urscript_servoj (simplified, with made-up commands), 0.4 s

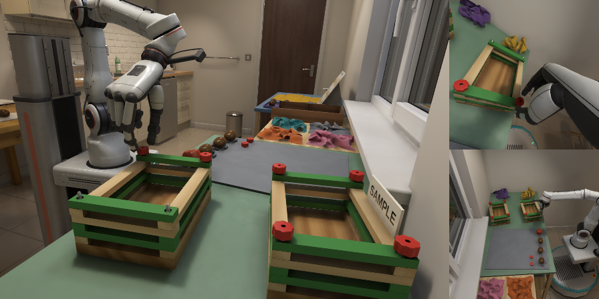R joints 28 -13 118 -63 83 65, 369 -311 140, 0 -1 -100, -26 -97 1, 21, tips 21 37 176, 22 96 178, 9 63 103, -14 58 92, -30 55 84. Torso joints 348. Base. Camera 689 -908 347, -18 93 -32, 98 20 4
servoj([0.4973, -0.2193, 2.0581, -1.0932, 1.4409, 1.1415])
rq_move(215)
set_thumb([0.021, 0.037, 0.176])
set_index([0.022, 0.096, 0.178])
set_middle([0.009, 0.063, 0.103])
set_ring([-0.014, 0.058, 0.092])
set_little([-0.030, 0.055, 0.084])
set_torso([0.348])
set_base([0.000, 0.000, 0.0000])

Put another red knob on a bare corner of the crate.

servoj([0.3336, -0.2505, 2.0105, -1.1415, 1.6020, 1.1097])
rq_move(213)
set_thumb([0.022, 0.036, 0.176])
set_middle([0.009, 0.062, 0.105])
set_ring([-0.014, 0.058, 0.093])
set_little([-0.030, 0.056, 0.085])
